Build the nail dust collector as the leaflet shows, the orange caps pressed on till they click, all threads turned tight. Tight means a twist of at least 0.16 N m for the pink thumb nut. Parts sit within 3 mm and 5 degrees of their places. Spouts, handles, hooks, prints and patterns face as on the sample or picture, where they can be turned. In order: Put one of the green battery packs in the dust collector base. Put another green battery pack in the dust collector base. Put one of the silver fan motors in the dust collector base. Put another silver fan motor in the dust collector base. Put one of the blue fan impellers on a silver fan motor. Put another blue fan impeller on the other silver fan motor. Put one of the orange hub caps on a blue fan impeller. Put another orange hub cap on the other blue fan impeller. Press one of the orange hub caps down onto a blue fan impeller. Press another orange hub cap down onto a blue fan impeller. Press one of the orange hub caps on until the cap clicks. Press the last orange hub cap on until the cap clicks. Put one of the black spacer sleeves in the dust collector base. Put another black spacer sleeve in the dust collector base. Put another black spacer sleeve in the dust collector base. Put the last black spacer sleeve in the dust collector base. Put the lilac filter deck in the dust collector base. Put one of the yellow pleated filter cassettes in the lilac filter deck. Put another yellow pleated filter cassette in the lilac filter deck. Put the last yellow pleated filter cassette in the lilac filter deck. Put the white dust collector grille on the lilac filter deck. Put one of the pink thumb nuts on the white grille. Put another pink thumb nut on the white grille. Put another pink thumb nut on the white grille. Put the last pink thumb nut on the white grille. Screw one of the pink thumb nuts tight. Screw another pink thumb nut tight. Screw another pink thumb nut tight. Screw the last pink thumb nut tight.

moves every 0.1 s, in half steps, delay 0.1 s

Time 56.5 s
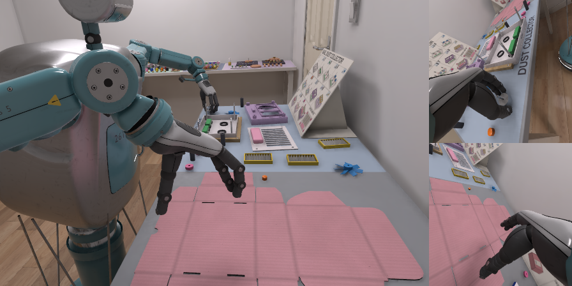C523 R489558351500600500592500540096t515488623i521606624m504606625e405525308 L485595592500600500437500577031t515477624i523431626m507431625e416524578

Lt500496500i500506500m500505500
Lt500496500m500505500
Lt500501500i500501499m500505500
Lt501495499i500504499m500501499
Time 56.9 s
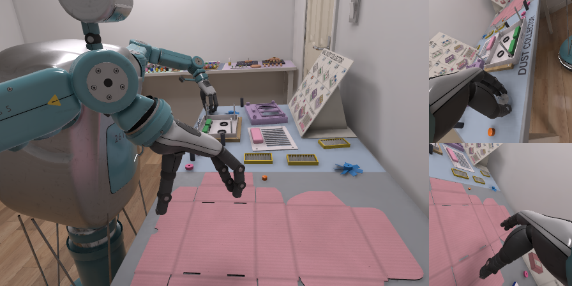C523 R489558351500600500592500540096t515488623i521606624m504606625e405525308 L485595592500600500437500577023t515475625i524437626m507436626e416524578

Lt501488497i499507498m500503498
Lt501483496i499508498m499505497
hold
Lt502484496i499509497m500507497
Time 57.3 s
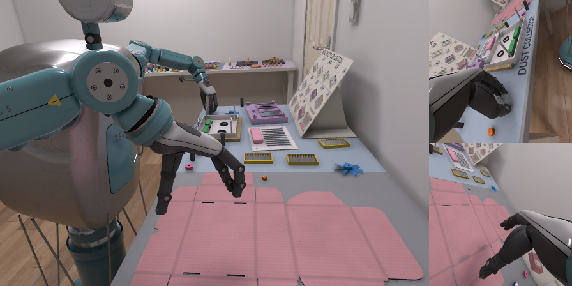C523 R489558351500600500592500540096t515488623i521606624m504606625e405525308 L485595592500600500437500577021t515474624i524438626m506437625e416524578

L501486498
L503462495
L507446478t502483495i498509497
L516442449i498510497
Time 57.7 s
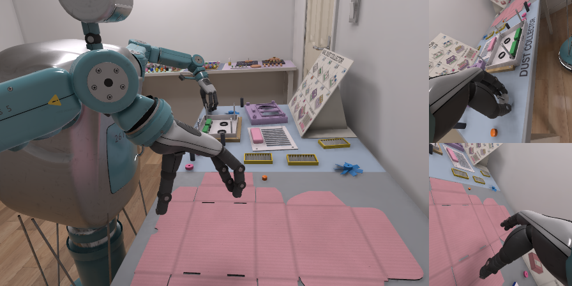C523 R489558351500600500592500540096t515488623i521606624m504606625e405525308 L486591591500600500437500577020t515473624i525438626m507437625e415523578

L525454423
L532476409m499507497
L534494401
L535500399
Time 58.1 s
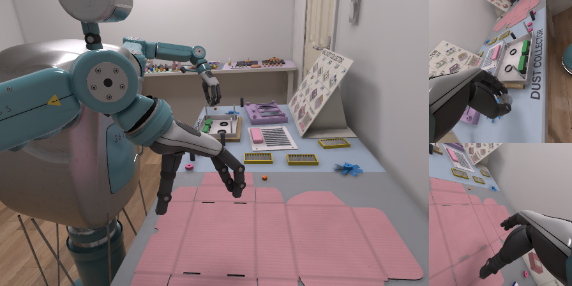C523 R489558351500600500592500540096t515488623i521606624m504606625e405525308 L490582577500600500437500577020t515473624i525438626m507437625e412520577

L535500399e517506504
L535500399498502499500
L532506409
L523520430
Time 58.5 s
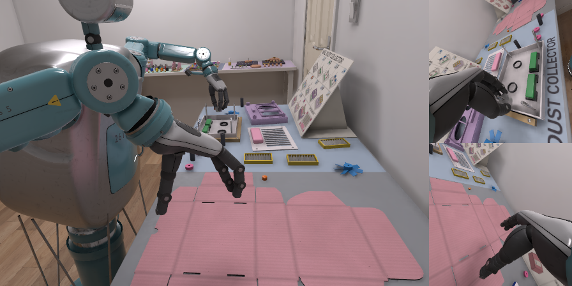C523 R489558351500600500592500540096t515488623i521606624m504606625e405525308 L498582556500600500437500578020t515473624i525438626m506437625e416521578

L515530455
L506536480
L502530497
hold
